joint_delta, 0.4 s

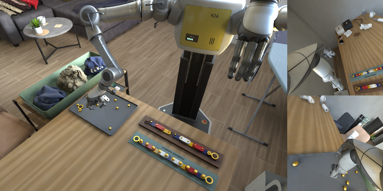R joints 50 79 -96 119 24 -71 134, 527 -460 84, 1 1 -100, 61 -79 0, 14, tips 16 30 123, 18 72 124, 7 47 80, -11 44 71. L joints 100 63 -58 123 83 -96 81, 580 128 582, 0 0 -100, -100 0 0, 104, tips 9 10 133, 25 -112 135, 6 -113 135, -11 -113 131. Torso joints 775. Base. Camera 1056 45 863, -66 -27 -71, -37 93 -1

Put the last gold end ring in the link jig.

R494559490420535600479501t499499500i500500500m500500499r500500500 L505499502493505497495500 T494 B500500500
